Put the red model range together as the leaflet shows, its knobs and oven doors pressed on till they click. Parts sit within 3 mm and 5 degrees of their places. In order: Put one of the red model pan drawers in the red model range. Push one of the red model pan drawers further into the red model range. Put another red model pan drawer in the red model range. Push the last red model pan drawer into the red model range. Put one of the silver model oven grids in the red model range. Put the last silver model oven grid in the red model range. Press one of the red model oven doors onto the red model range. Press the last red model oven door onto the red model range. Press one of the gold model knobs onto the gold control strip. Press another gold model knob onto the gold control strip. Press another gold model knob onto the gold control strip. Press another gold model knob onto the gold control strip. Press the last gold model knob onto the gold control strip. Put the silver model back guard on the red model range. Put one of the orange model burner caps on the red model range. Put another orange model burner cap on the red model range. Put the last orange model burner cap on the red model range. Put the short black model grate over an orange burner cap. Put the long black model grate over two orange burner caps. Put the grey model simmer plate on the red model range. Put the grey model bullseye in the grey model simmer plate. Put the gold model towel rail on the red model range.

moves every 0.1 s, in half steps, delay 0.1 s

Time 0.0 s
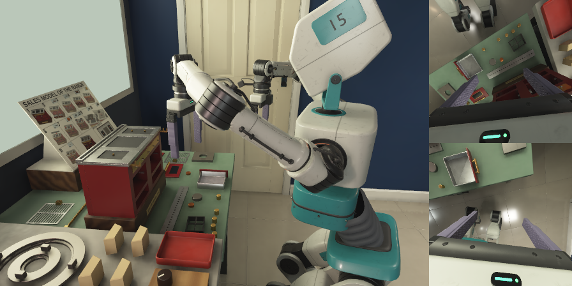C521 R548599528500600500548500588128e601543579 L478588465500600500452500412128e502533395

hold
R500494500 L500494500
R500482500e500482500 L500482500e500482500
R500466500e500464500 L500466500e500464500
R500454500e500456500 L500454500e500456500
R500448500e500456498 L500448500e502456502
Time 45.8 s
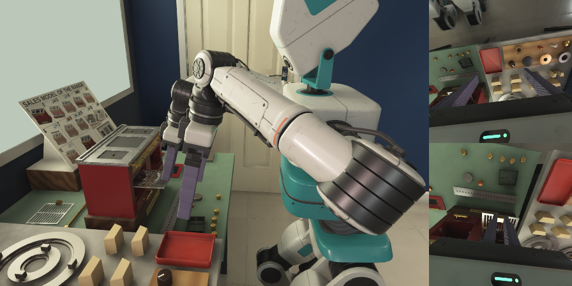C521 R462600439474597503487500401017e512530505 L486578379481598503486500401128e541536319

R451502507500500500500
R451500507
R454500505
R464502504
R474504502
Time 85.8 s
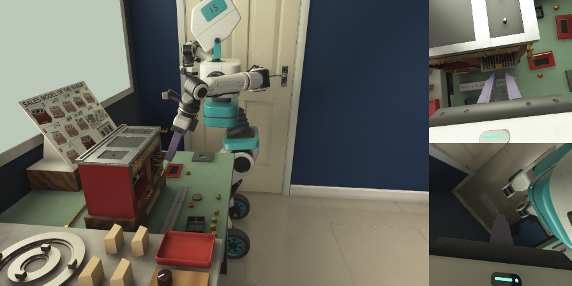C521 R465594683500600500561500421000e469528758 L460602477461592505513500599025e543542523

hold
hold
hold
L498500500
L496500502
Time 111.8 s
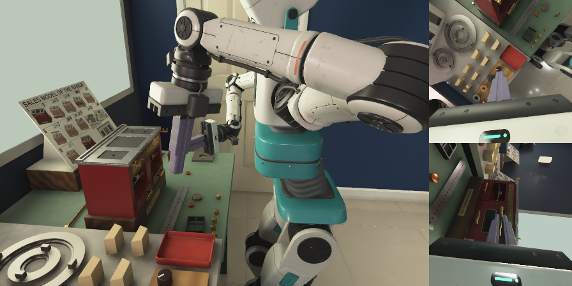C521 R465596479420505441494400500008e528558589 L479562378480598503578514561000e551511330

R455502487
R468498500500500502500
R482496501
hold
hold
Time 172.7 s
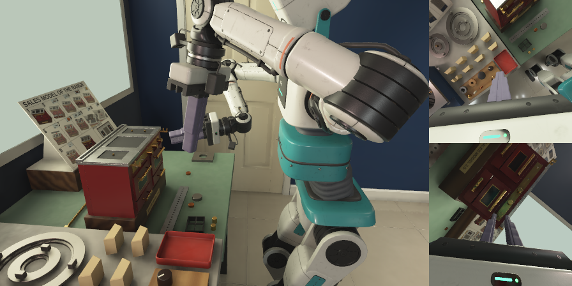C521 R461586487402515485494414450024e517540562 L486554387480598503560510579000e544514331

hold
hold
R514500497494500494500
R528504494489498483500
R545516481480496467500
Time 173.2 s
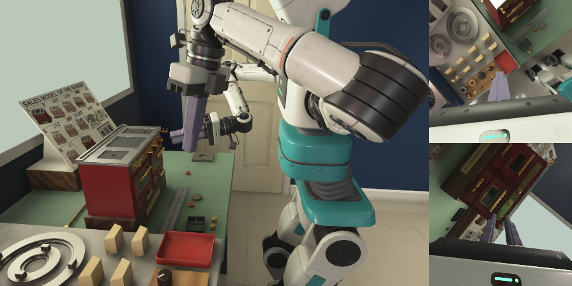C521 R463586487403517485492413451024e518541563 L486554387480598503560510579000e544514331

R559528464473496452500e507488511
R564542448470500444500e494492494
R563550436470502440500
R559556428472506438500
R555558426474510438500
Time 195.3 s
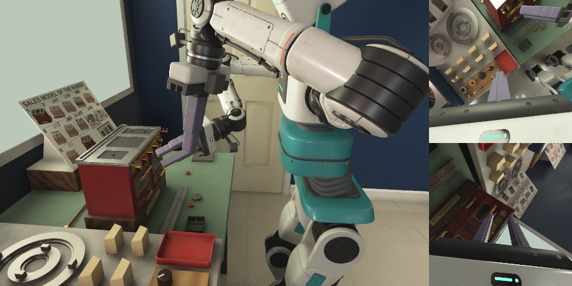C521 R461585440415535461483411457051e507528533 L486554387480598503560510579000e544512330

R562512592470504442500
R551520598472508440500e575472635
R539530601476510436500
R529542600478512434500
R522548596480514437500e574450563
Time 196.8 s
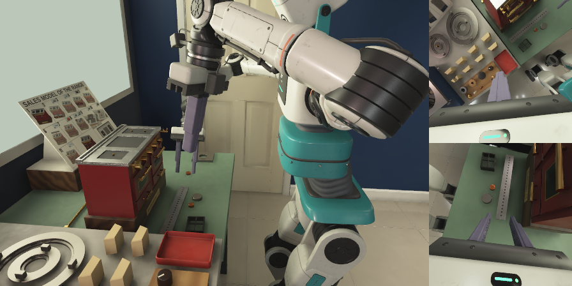C521 R471628494493586450401499511052e526535573 L486554387480598503560510579000e544512330

hold
R500500500502500500500
hold
hold
R498508496
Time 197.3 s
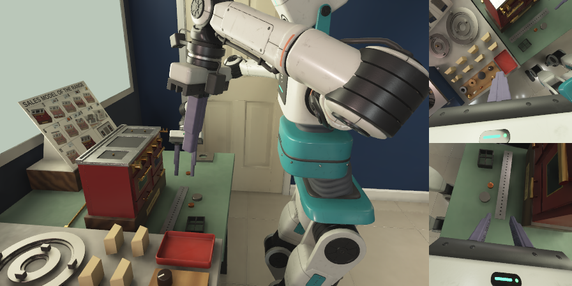C521 R470630495493587450401500513052e525536572 L486554387480598503560510579000e544512330

R497516492
R497528484
R497534480
R497534480
R497530484
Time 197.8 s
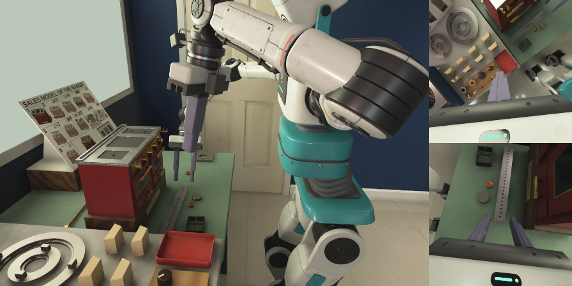C521 R470635491494587450401500513052e522540569 L486554387480598503560510579000e544512330

R499522488
R498512494
hold
hold
R500500500
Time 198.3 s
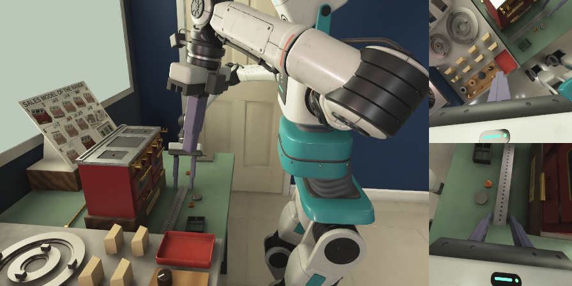C521 R469640489493587451401500513052e521543566 L486554387480598503560510579000e544512330

hold
R500500500500500500460
R500500500500500500460
R500500500500500500460
R500500500500500500461
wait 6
R501498508
R503498518
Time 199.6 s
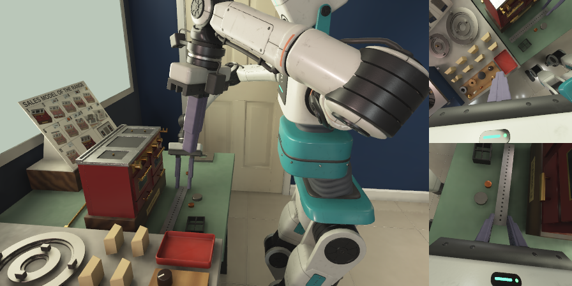C521 R469640489493587450401500513035e521543566 L486554387480598503560510579000e544512330

R506496532
R507496545
R506498553
R506500553
R507500549
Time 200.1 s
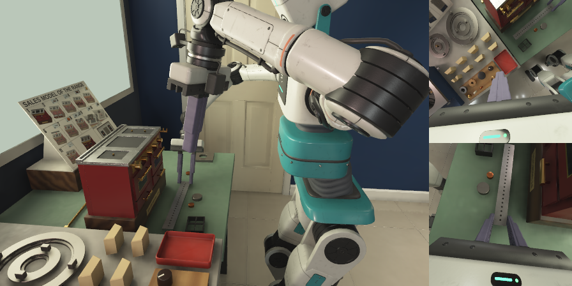C521 R471640498494587451401500513035e526543572 L486554387480598503560510579000e544512330

R505500542
R504502530
R501502516
R499500508
hold
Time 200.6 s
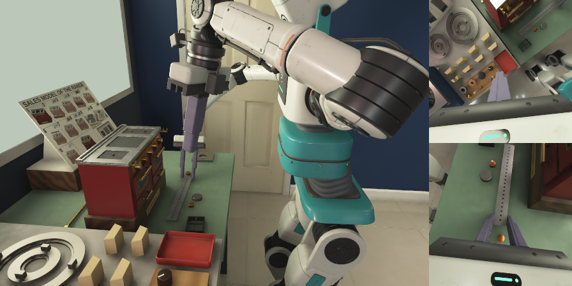C521 R472640508493586450401500513035e531544578 L486554387480598503560510579000e544512330

hold
R500500500
R500502500500500500515
hold
hold
hold
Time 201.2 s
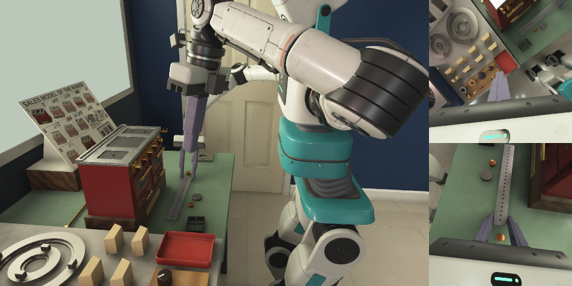C521 R472640508493586450401500513049e531545578 L486554387480598503560510579000e544512330

R500498500
R502492504
R501484510
R503468518
R504458524
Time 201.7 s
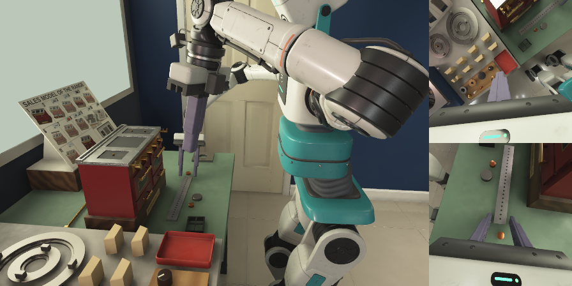C521 R472638510493586450401500513050e532544579 L486554387480598503560510579000e544512330

R502460522
R501468516
R501482510
hold
hold
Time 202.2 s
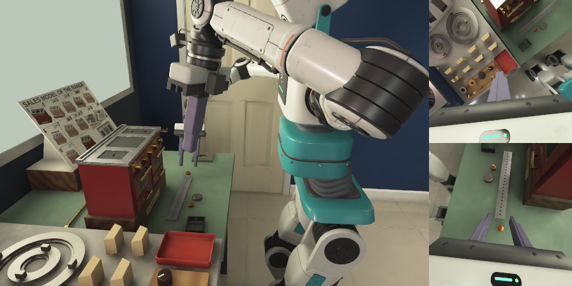C521 R473629515493586450401500513050e536540583 L486554387480598503560510579000e544512330

hold
B505500500
B517500500
R498502500 B532500500
B541500500
B541500500
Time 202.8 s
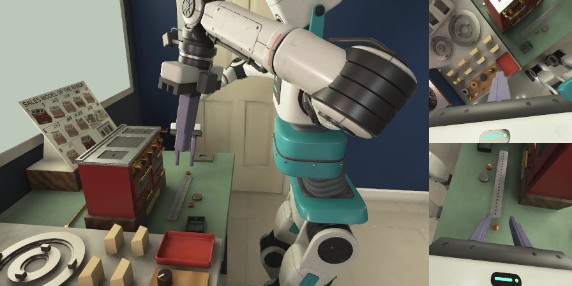C521 R466629515493586450401499513050e529540584 L479554388480598503560510579000e537513331

B530500500
B514500500
hold
hold
hold
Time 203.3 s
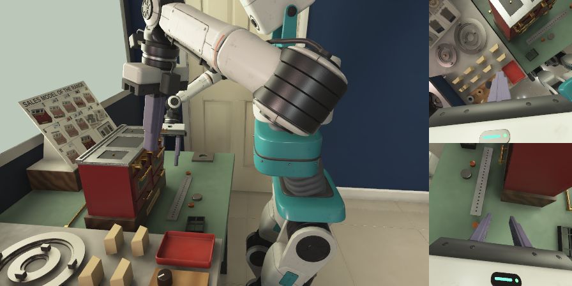C521 R453629517494586450401500513050e516540585 L465554390481598503560510579000e524512333

hold
hold
hold
R516496499500506496500
R534494498499516490500
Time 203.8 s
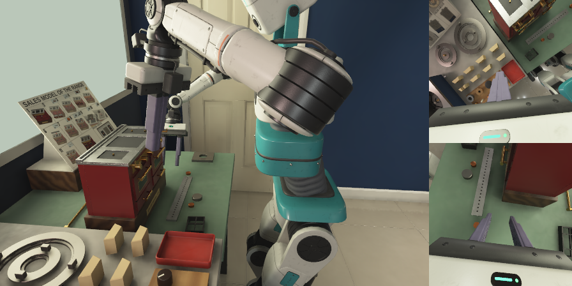C521 R453629517493586450401500513050e517540585 L466554390480598503560510579000e525512333

R556488496497530482500
R571484493498544476500
R571484489496552470500e536472525
R563486486496556468500
R553488486496558466500
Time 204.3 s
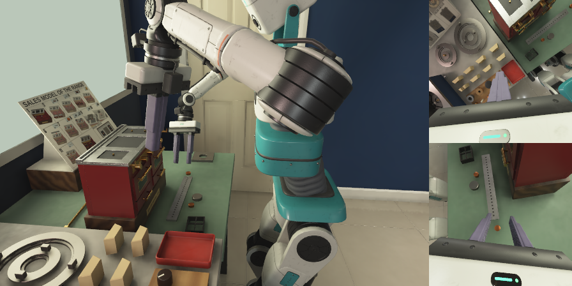C521 R468626516493587451412518544050e526534591 L466554390480598503560510579000e524512333

R545492483496558466500
R535492482496556466500e514502507
R529494482496556466500e506502502
R525496482496558468500
R519496479496558468500
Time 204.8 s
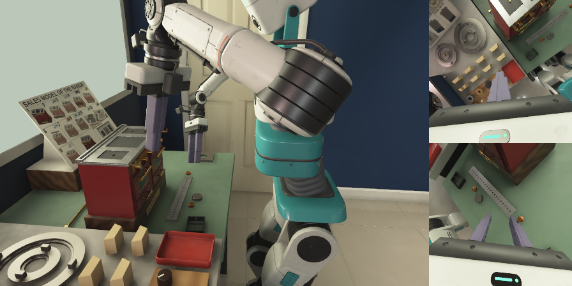C521 R480624511494587452457541580050e530532594 L466555390481598503560510579000e524513333

R515498479494558468500e496506498
R511498479496558468500e494510498
R507500480496558468500e490506495
R503502480496558468500e484498493
R502502478496556468500e479498489
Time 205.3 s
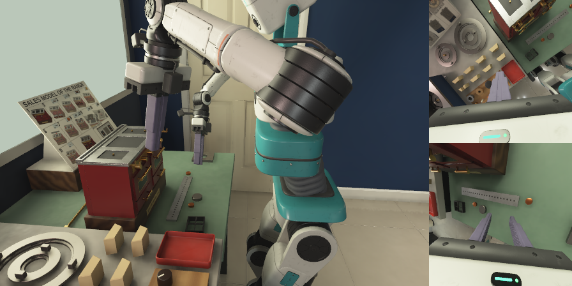C521 R484623506493588452519548586050e529533593 L466554390480598503560510579000e524512333

R497502480496556468500e479498489
R493504481496558468500e477498486
R489504481496560470500e475496484
R485506479496558470500e473496484
R481508481496558470500
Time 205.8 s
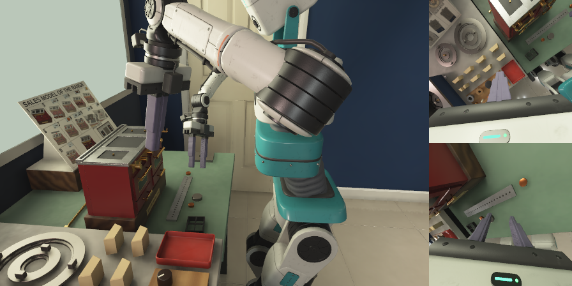C521 R483624500494588453573536558050e522532589 L466554390480598503560510579000e524512333

R475512482496558468500
R471512484496558470500
R465514486496556472500
R463516487498550474500e470504474
R468514492499538480500e475500480
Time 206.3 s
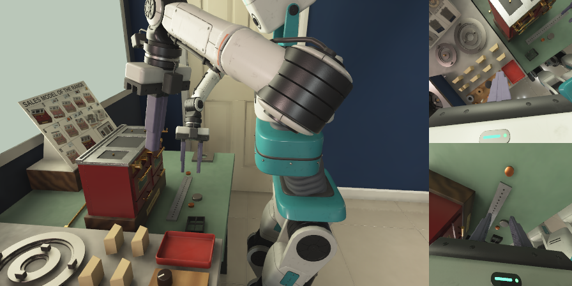C521 R475627495494588453599511508050e514533584 L466554390480598503560510579000e525512333

R476508496499524488500e485504487
R488504499e494498494
R496502500500502500500e498502500
Re502502500
hold
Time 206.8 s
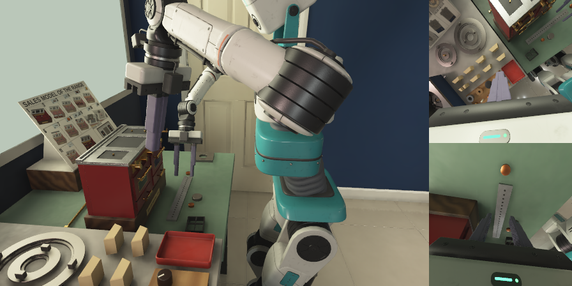C521 R470629494494588453599500488050e510534580 L466555390481598503560510579000e525512333

hold
R502506496
R501516490
R499528484
R499536480
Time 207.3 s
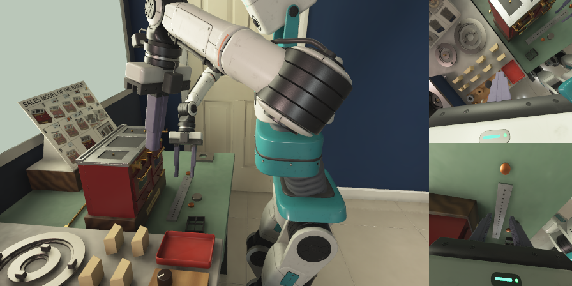C521 R470631493494588454599500488050e510535579 L466554390480598503560510579000e524512333

R501536480
R497532484
R499522490
R500512494
R498504498
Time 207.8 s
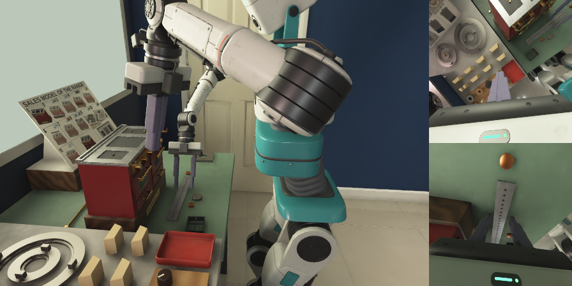C521 R470640488494588454599500488050e505540575 L466554390480598503560510579000e524512333

hold
hold
hold
R500500500500500500460
R500500500500500500460
R500500500500500500460
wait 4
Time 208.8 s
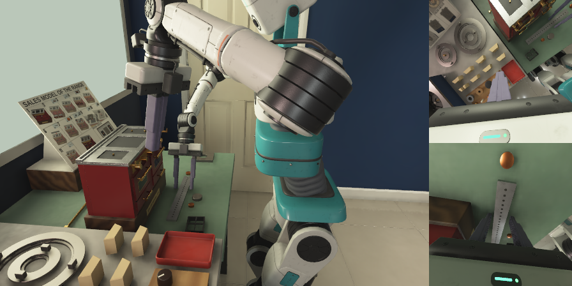C521 R470640488494588454599500488046e505540574 L466554390480598503560510579000e524513333

R500500500500500500464
hold
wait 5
R500492500 L503504514506502496532
R500480500 L506510532513504491500e488508501
R500460500 L512522561517504487500e477500508
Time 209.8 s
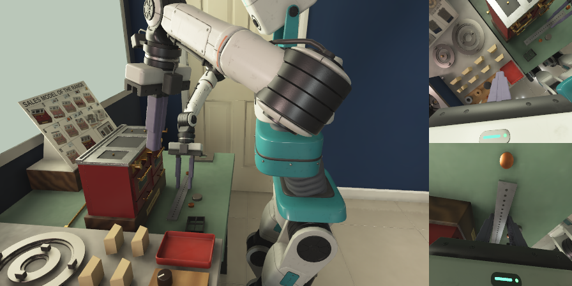C521 R470639488494589454599500488035e505540574 L467555392483598506561506579000e524513333

R502446504498496502500 L516532589521504485500e473486514
R509424519491480515500 L519536606523506486500e469478520
R519410539484462531500 L519538610523506488500
R532418560481454541500 L520540614521504487500
R541434573481452545500 L520540614521504487500
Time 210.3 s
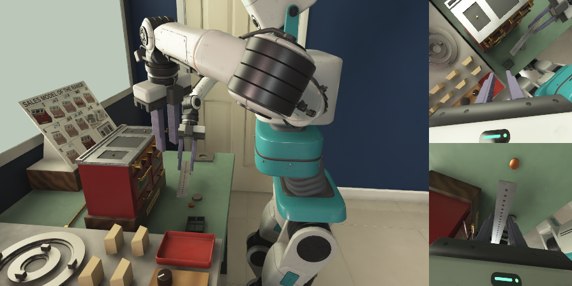C521 R473620494490583446598517507035e516534585 L471564417496597525564483575032e516509338

R543448579483454547500 L519538610519504489500
R541456579485458549500e647526544 L519538608519504489500e449486541
R539466573487460549500e631520525 L521540608521504489500e447490548
R534474564489464547500 L521540610521504489500e442498552
R521482542491474538500 L519540610519504489500
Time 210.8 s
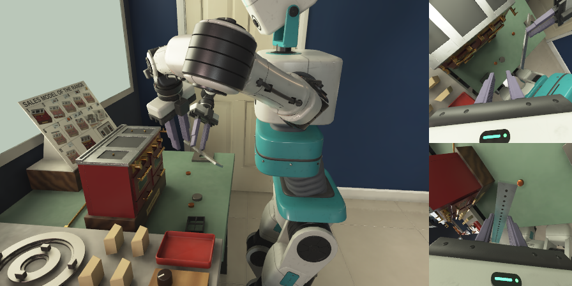C521 R484608515481568429570560538035e555538600 L476575448509591541564464568032e501505350

R509492521494484526500 L519540610519504489500
R502498506497490512500 L519540610521504489500
L521542610521504489500
R500500498498500500500 L521544608521504489500e447538575
R502500500 L521542606521504489500
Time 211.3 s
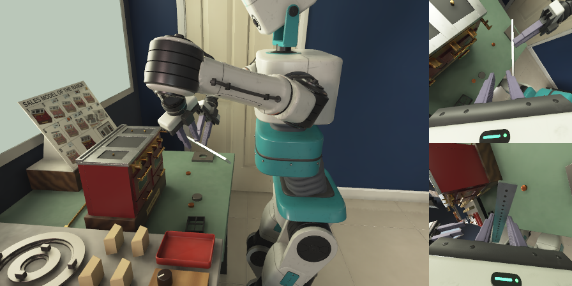C521 R486606519479562424555572543035e563538601 L482587478521581555561446558032e483510368

L521542602521504489500
L522542594521504489500
L517534567517502491500
L511522541512502495500
L505512518
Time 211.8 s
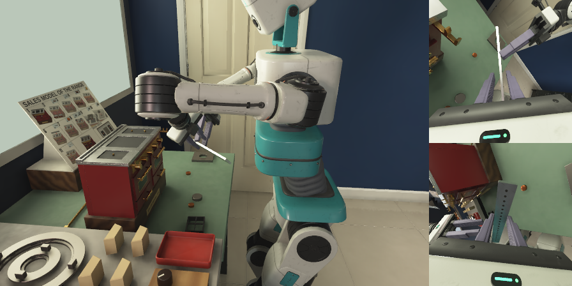C521 R486606519479561424555572542035e564538601 L488597501531569566557431545032e473525385

L502504506
hold
hold
Re504510500 L500506506502500500500
L501514512502502502500
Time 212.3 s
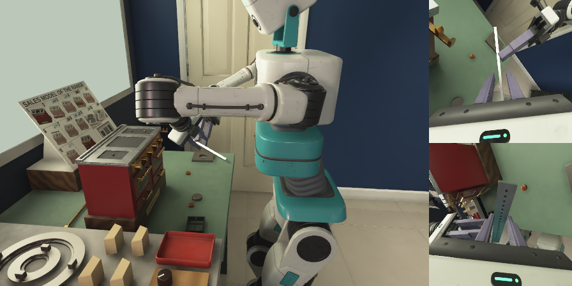C521 R486606519479561424555572542035e564538601 L488598503531568567557431544032e472528387

L507522520502502502500
L508528527502502502500
L510530527502502502500
L508524525
L509518517
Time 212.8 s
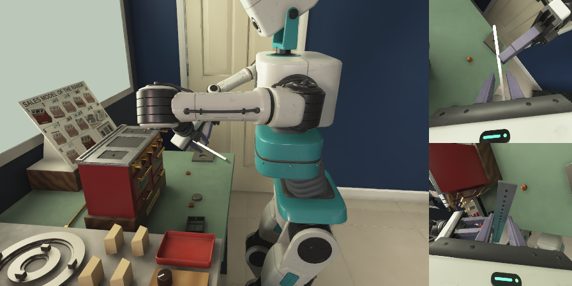C521 R486606519479561424555572543035e564539601 L490605509531567568559431541032e471533393

L505512510
hold
hold
L500500500500500500468
hold
hold
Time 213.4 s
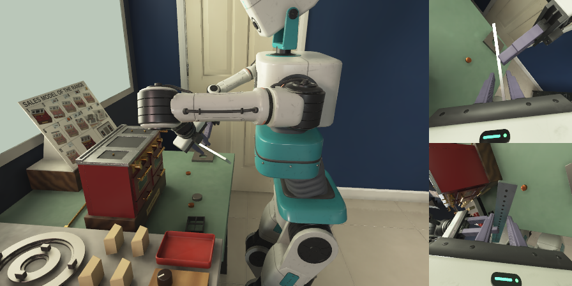C521 R486606519479561424555572542035e564539601 L491607511531567568559431541032e470534396

hold
hold
R500498500
hold
hold
R500498500500500500517
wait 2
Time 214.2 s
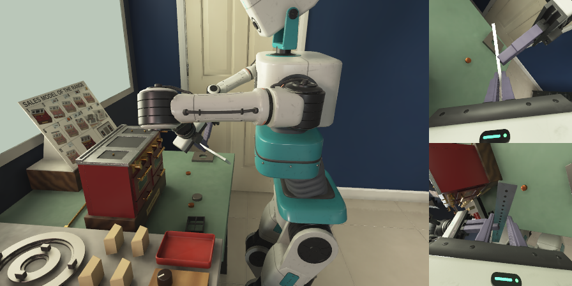C521 R486606519479561424555572543035e564539601 L491607511531566568559431541007e470535395

hold
hold
hold
hold
hold
R501496508
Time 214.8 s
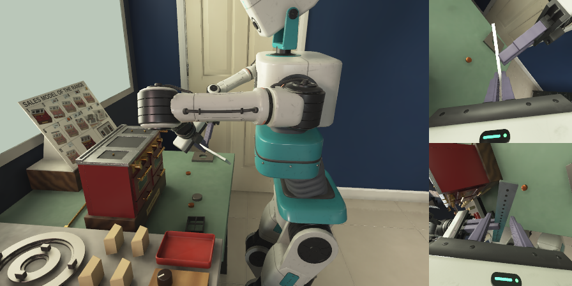C521 R486606519479561424555572542052e564539601 L491608511531567567559431542007e470534396

R507486520
R510472535
R513460549
R515458551
R511468541
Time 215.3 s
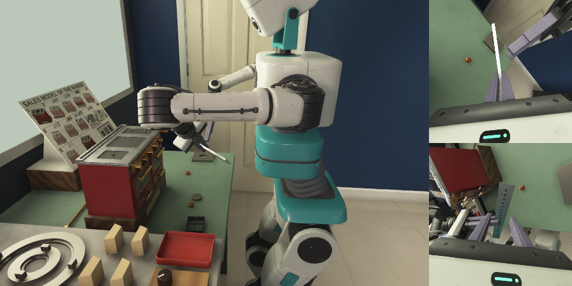C521 R488600527479561424555572542052e571537601 L491608511531567568559431541007e470534396

R506480524
hold
hold
hold
hold
